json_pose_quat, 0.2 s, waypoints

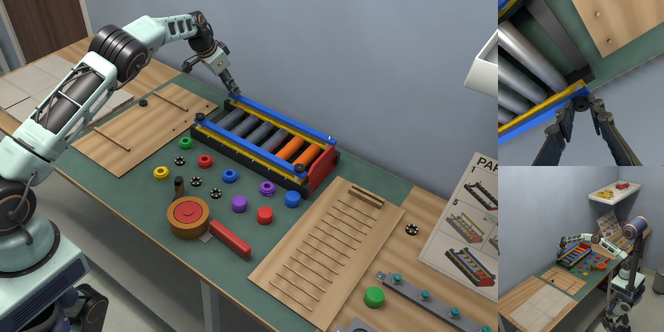R 808 80 121, 44 -15 -89, 32 95 0, 27. Base. Camera -102 -668 924, 57 42 -70, 61 -79 2
{"arm": {"position": [0.808, 0.080, 0.121], "rotation": [0.235, 0.157, 0.958, -0.037], "gripper": 0.027}, "base": [0.000, 0.000, 0.000]}

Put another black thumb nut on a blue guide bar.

{"arm": {"position": [0.810, 0.083, 0.124], "rotation": [0.230, 0.290, 0.926, -0.066], "gripper": 0.040}}
